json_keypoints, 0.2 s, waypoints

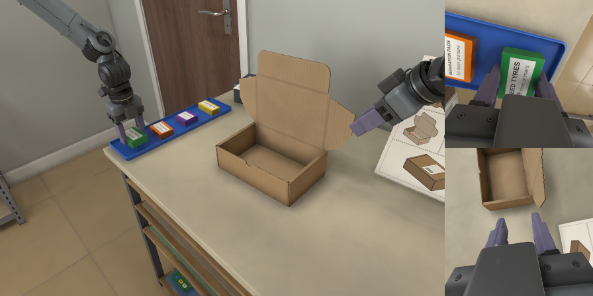R 360 -188 218, 4 65 -76, 100 2 7, 40. L 151 424 41, 0 0 -100, -100 0 0, 54. Base. Camera -200 -417 560, 53 63 -57, 72 -68 -8
{"right": {"points": [354.9, -265.3, 309.2, 329.9, -188.2, 215.7, 389.9, -187.3, 219.9]}, "left": {"points": [151.2, 424.1, 160.5, 114.4, 424.2, 40.5, 188.4, 423.8, 40.6]}, "base": [0.0, 0.0, 0.000]}

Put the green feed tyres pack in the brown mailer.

{"right": {"points": [355.1, -264.7, 309.1, 330.1, -187.4, 215.8, 390.1, -186.8, 219.6]}, "left": {"points": [150.8, 424.3, 194.9, 115.7, 424.1, 74.8, 186.0, 424.4, 74.9]}, "base": [0.6, -0.3, 0.000]}
